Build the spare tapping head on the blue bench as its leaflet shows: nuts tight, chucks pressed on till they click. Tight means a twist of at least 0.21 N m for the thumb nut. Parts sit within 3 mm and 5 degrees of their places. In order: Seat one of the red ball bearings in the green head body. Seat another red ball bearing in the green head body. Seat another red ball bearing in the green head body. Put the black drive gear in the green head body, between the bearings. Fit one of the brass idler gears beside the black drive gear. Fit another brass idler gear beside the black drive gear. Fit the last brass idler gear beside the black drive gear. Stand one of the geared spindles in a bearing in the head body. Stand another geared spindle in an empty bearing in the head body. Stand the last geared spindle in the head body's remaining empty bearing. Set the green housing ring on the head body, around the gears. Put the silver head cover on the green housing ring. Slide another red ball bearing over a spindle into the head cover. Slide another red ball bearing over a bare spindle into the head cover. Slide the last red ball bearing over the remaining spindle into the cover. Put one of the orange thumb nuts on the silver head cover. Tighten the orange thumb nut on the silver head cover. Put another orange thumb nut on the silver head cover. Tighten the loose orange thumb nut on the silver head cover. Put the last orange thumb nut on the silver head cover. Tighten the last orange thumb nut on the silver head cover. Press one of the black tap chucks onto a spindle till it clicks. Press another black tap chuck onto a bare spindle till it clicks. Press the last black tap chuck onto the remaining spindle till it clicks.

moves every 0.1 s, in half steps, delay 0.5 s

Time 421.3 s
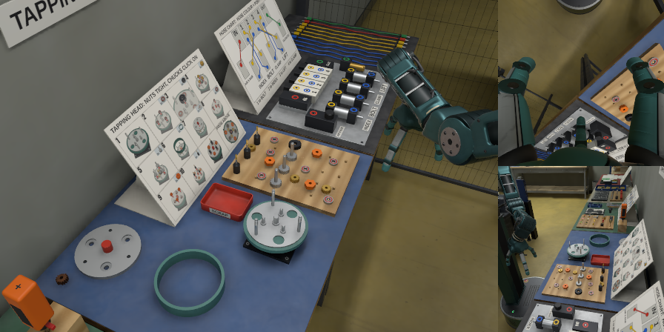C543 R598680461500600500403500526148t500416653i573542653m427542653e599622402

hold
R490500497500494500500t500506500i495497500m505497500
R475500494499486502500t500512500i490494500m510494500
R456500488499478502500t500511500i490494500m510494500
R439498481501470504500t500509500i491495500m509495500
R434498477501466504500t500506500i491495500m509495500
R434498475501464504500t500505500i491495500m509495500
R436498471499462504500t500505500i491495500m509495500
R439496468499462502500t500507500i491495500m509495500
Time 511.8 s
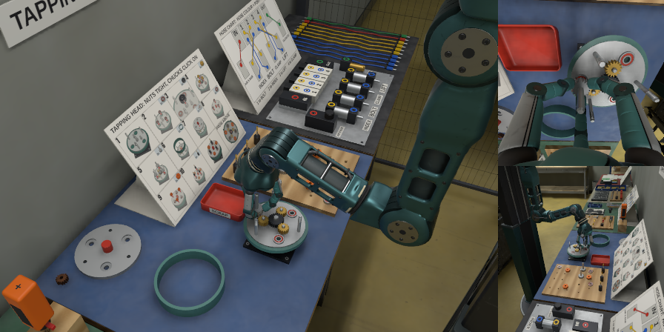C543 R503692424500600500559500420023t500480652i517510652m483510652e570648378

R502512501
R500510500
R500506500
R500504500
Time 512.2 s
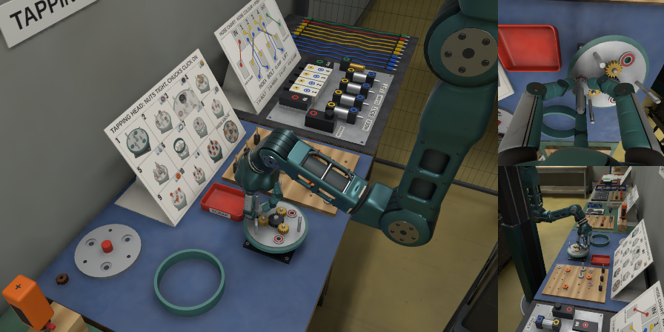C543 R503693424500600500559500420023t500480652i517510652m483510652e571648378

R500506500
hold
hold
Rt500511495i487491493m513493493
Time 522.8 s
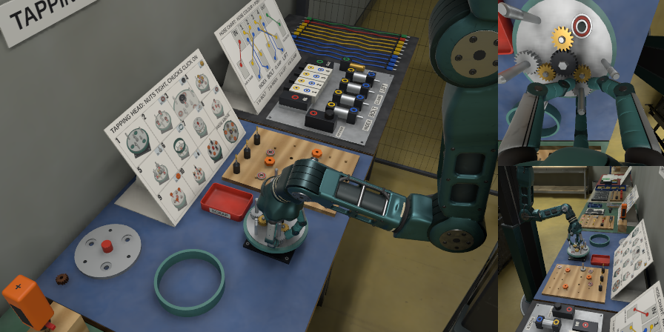C543 R516696406500600500557500418023t500481652i518510652m483510652e588645373

Rt500498500i501501500m499501500
Rt500498500i502501500m498501500
Rt500497500i503501500m497501500
hold
Rt500498500
hold
Rt500499500
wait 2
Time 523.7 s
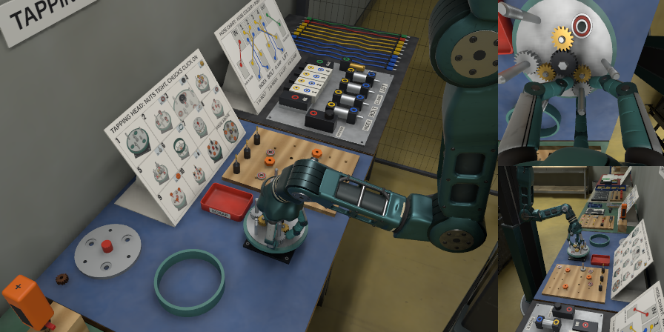C543 R515696406500600500557500418031t500477652i521512652m479512652e589645373

R500476500
R500448500500502500500t500497500i502501500m497501500
R501422504500506500500
R500412513498510499500
R501430538498510499500
R502462568501510498500
R502488593501510498500
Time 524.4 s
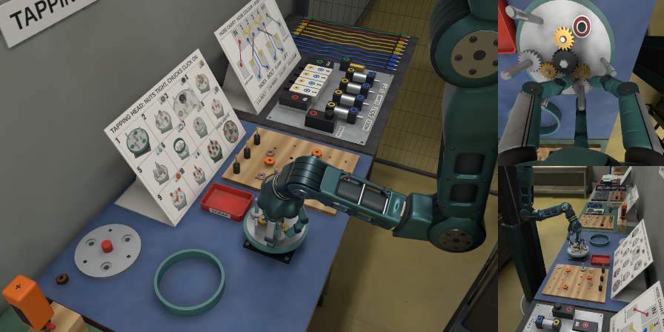C543 R515693406500600500556500417034t500475653i522513652m478512652e588645373

R502502606500510500500
R505510611500510500500
R505510611503510499500
R503510610503510499500
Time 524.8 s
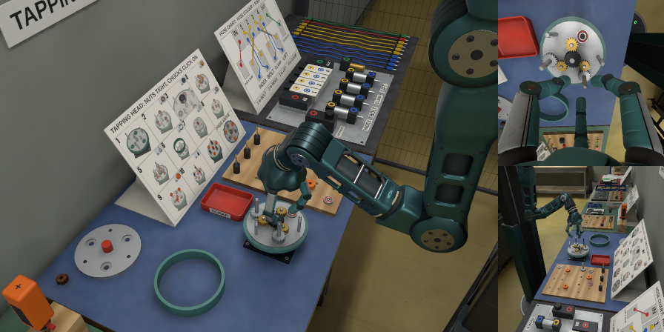C543 R516677412499600500551500414039t500472653i524514652m476514652e582647374

R504512608502510501500
R503522597502510501500
R503536583502510501500
R502564553503510499500
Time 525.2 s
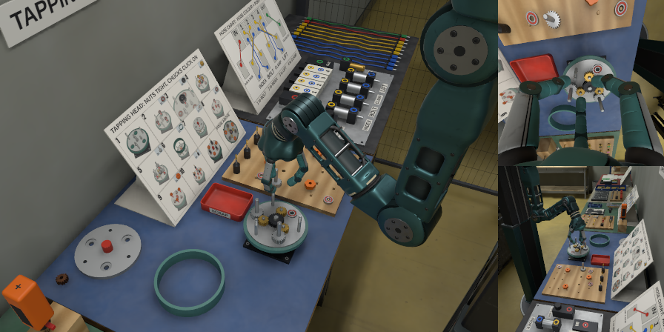C543 R516678435500600499544499410039t500472653i524514652m476514652e570648378

R499586523503510499500
R499586504502510501500
R499570497502510501500
R499542496502506501500
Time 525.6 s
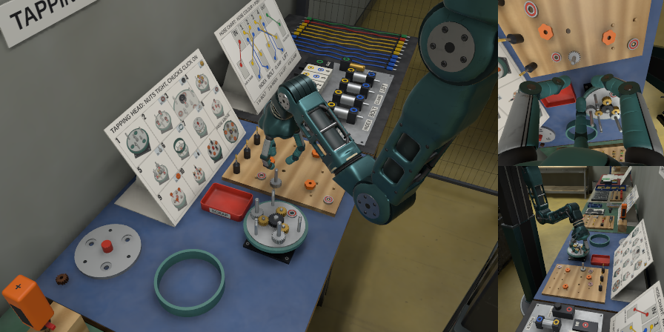C543 R517681457500600499537499407039t500472653i524514652m476514652e562646390

hold
hold
hold
R499508497
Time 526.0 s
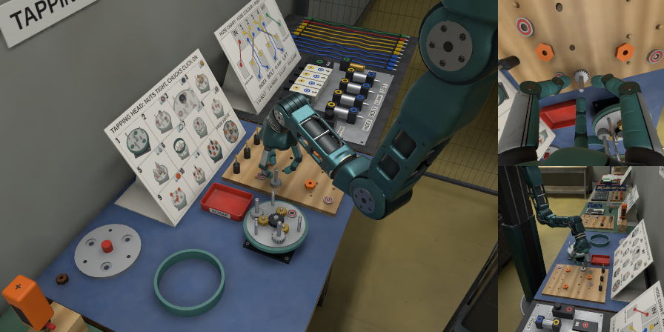C543 R518698462500600499530499405039t500472653i524514652m476514652e561646392

R498518499
R500524500
R500524500
R500520500
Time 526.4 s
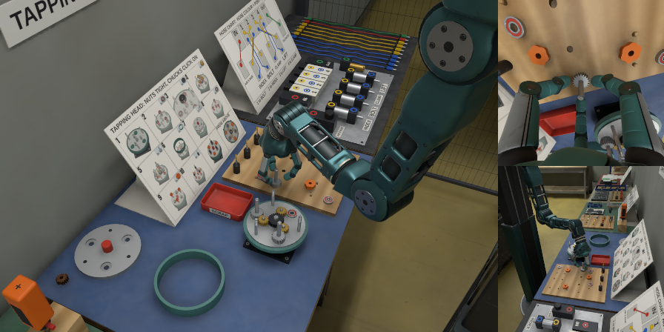C543 R517701462500600500529500404039t500472653i524514652m476514652e561646391

R500512500
hold
hold
Rt500503500i498499500m502499500
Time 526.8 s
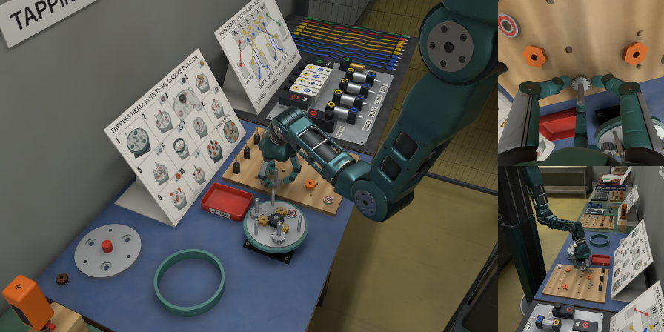C543 R517705462500600500529500404039t500472653i524514652m476514652e561646391

Rt500505500i496497500m504498500
Rt500505500
Rt500505500i496497500m504498500
Rt500505500i496497500m504498500
Rt500505500i496497500m504498500
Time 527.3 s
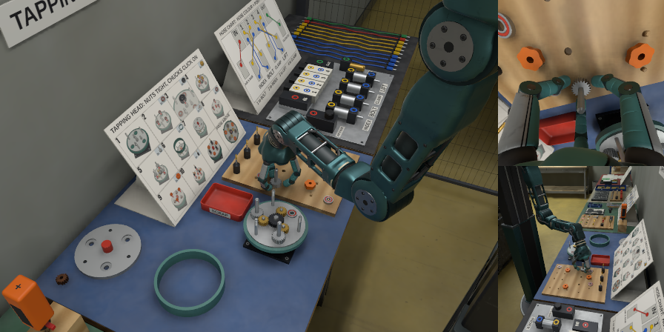C543 R517707462500600500529500404039t500472653i524514652m476514652e561646391

Rt500500499i499500500m504497500
Rt500504498i495497498m504498498
Rt500509496i489494494m510494495
R500502500t500511496i487493494m511493494
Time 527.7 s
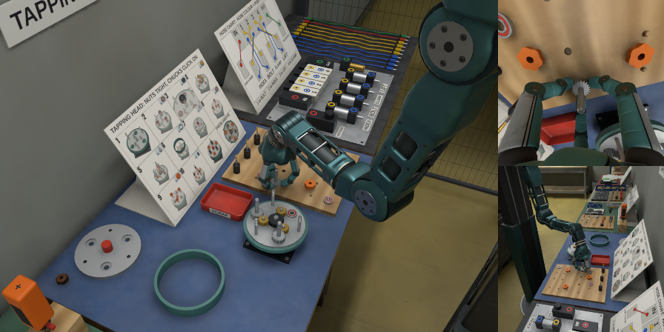C543 R517707462500600500529500404028t500478653i519511653m480511652e561646391

Ri488493494
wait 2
R500476500500496500500
R501448498500490500500
R502422488500486500500
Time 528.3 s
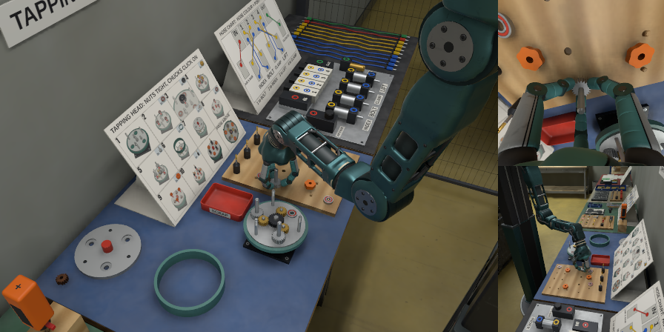C543 R517707462500600500529500404024t500480652i517510652m482510652e561646391

R504408474500486500500i488493494m512493494
R511420445500486500500t500511495i486492493m513492493
R518440417498486499500t500513494i485491492m515491492
R521454402498486499500i484490491m516491491
R521460400498486499500
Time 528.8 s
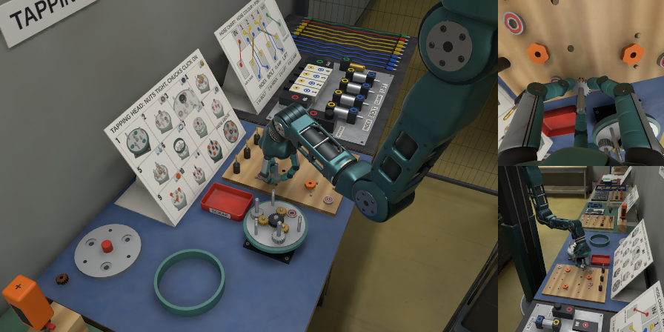C543 R517700461500600500533500406024t500480652i517510652m482510652e561646391

R522468404498488499500
R519480414498488499500
R513516439498486499500
R506550466498486499500
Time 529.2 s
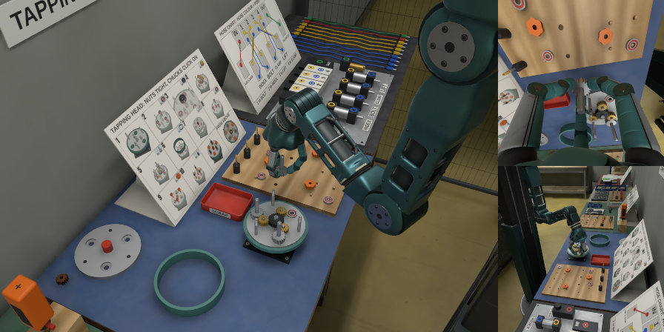C543 R520684448500600501543501410023t500481652i517510652m482510652e566647384

R502566486498488499500
R501562496500488500500
R501536498500492500500
hold
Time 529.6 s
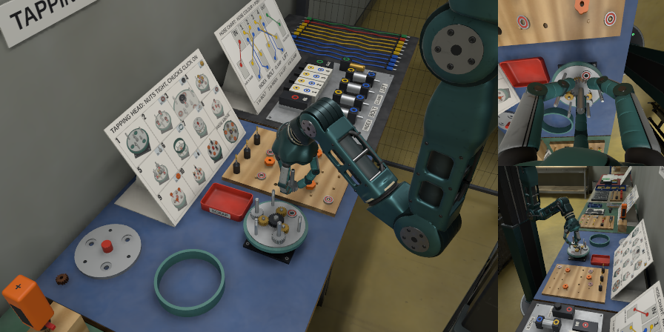C543 R524679429500600501551501414023t500481652i517510652m483510652e576647372

R500500500
hold
hold
R500504500
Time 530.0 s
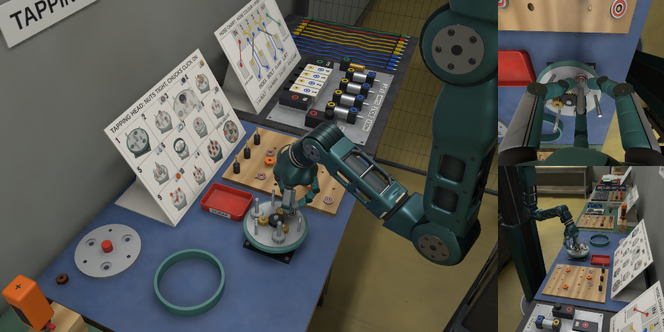C543 R525692426500600500559500419023t500480652i517510652m483510652e582646367

R500508500
R500510500
R500510500
R500510500
R500508500
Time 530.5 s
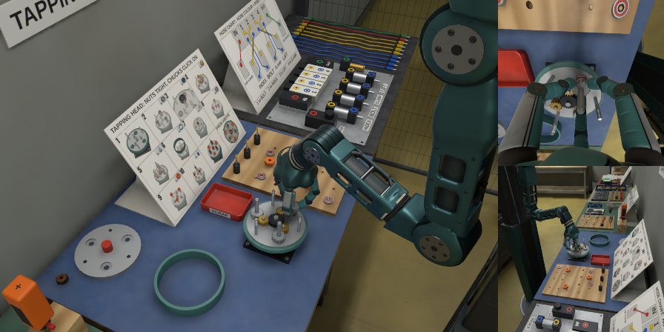C543 R525692426500600500559500420023t500480652i517510652m483510652e583646367

R500506500
R500504500
R500502500
hold
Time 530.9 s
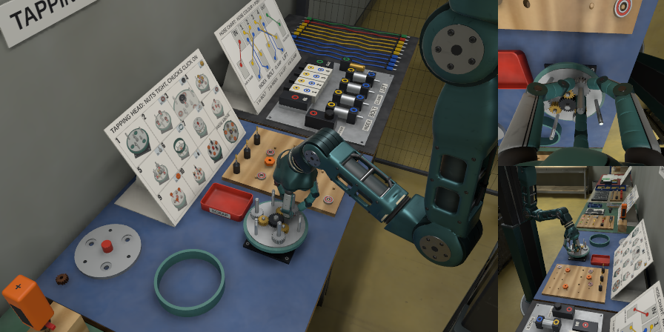C543 R525694426500600500559500420023t500480652i517510652m483510652e583646367

hold
R500502500t500508497i491494496m509494496
Rt500501499i498499499m502499499
Rt500499500i501500500m499500500
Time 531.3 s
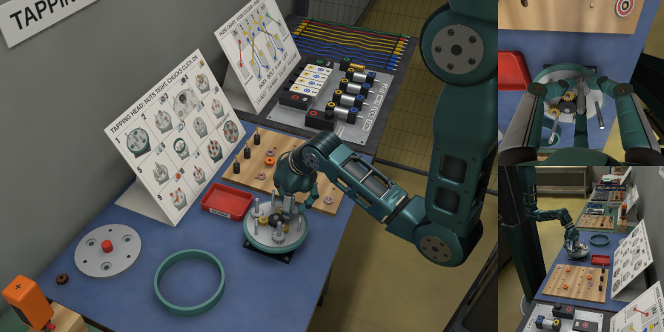C543 R525696426500600500559500420023t500481652i517510652m483510652e583646366

Rt500499500i501501500m499501500
Rt500498500i502501500m499501500
R500500500t500498500i502501500m498501500
Rt500497500i502501500m498501500
Ri502501500
hold
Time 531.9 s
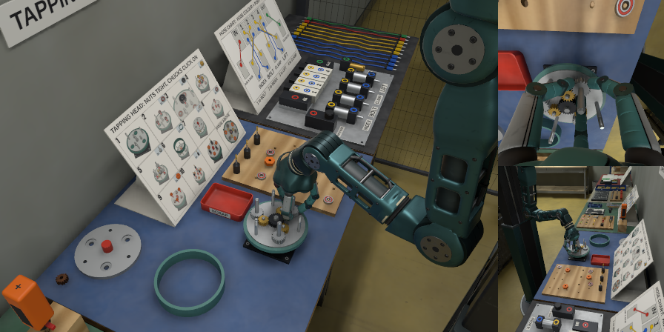C543 R525696426500600500559500420026t500479652i518511652m481511652e583646366

Rt500499500
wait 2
R500476500500502500500
R500446500500504500500t500498500i502501500m497501500
R498418499500504500500t500492500i507504500m493504500
R495406496t500487500i512507500m488507500
R478420485t500484500i515509500m485508500
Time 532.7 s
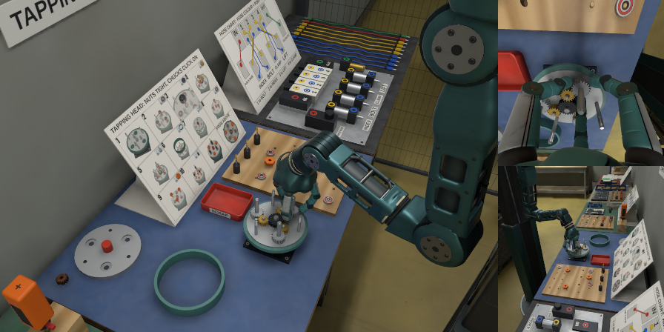C543 R525696426500600500559500420033t500475653i521512653m479512652e583646366

R455446471t500483500i516509500m484509500
R432480456t500483500i516509500m484509500
R415504444t500482500i516509500m484509500
R409514438t500482500i516509500m484509500
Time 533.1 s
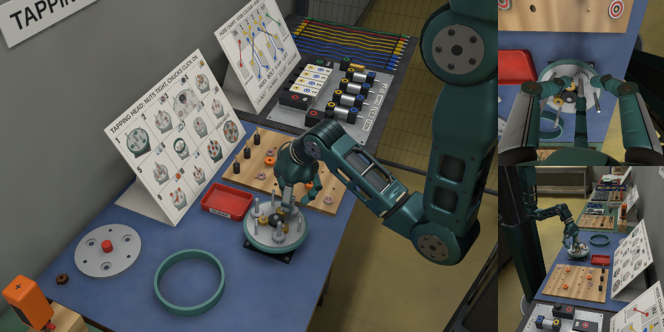C543 R525686426500600500558500418039t500472653i524514653m476514652e582646368

R409514438t500482500i516509500m484509500
R408514439497498501500t500483500i516509500m484509500
R408516439t500483499i516509499m484509499
R409516438499498502500m489507499
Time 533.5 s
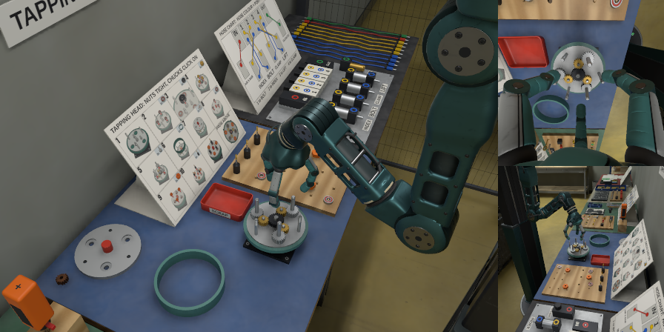C543 R516674420500600501557501418081t500451653i542524653m458524653e576647375

R410514438t500494500
R410514440t500498500i502501500
R414516441
R431522453500498500500
